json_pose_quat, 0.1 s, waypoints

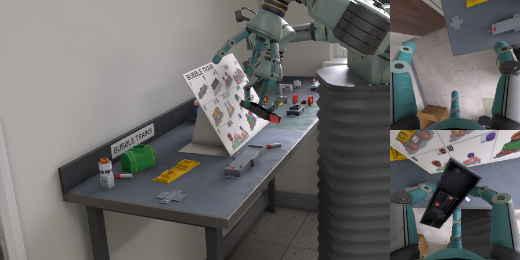R 397 -84 140, 32 11 -94, -86 -39 -33, 63, tips 0 -46 147, 29 22 146, -29 22 146. L 457 304 331, 46 9 -89, -16 -97 -18, 142, tips 0 82 147, 71 -41 147, -71 -41 147. Base. Camera 528 1547 566, 5 -96 -29, -100 -3 -7
{"right": {"position": [0.397, -0.084, 0.140], "rotation": [0.133, -0.827, 0.535, -0.107], "gripper": 0.063, "thumb": [0.000, -0.046, 0.147], "index": [0.029, 0.022, 0.146], "middle": [-0.029, 0.022, 0.146]}, "left": {"position": [0.457, 0.304, 0.331], "rotation": [0.070, -0.966, 0.101, -0.229], "gripper": 0.142, "thumb": [0.000, 0.082, 0.147], "index": [0.071, -0.041, 0.147], "middle": [-0.071, -0.041, 0.147]}, "base": [0.000, 0.000, 0.000]}

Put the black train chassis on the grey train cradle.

{"right": {"position": [0.397, -0.085, 0.139], "rotation": [0.133, -0.831, 0.529, -0.104], "gripper": 0.048, "thumb": [0.000, -0.037, 0.146], "index": [0.029, 0.016, 0.146], "middle": [-0.029, 0.017, 0.146]}, "left": {"position": [0.458, 0.302, 0.331], "rotation": [0.072, -0.966, 0.101, -0.229]}, "base": [0.005, 0.022, 0.073]}
